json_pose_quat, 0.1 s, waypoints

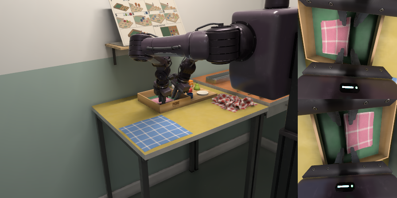R 620 0 34, 37 17 -91, 93 0 38, 20. L 621 88 34, 36 -18 -92, -93 0 -37, 20. Base. Camera -454 793 539, 81 -47 -35, -52 -85 -6
{"right": {"position": [0.620, 0.000, 0.034], "rotation": [0.075, 0.681, 0.702, 0.195], "gripper": 0.020}, "left": {"position": [0.621, 0.088, 0.034], "rotation": [0.070, -0.680, 0.704, -0.193], "gripper": 0.020}, "base": [0.000, 0.000, 0.000]}

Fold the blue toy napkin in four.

{"right": {"position": [0.613, 0.000, 0.035], "rotation": [0.045, 0.689, 0.705, 0.163]}, "left": {"position": [0.613, 0.088, 0.035], "rotation": [0.040, -0.687, 0.707, -0.161]}, "base": [0.000, 0.000, -0.001]}
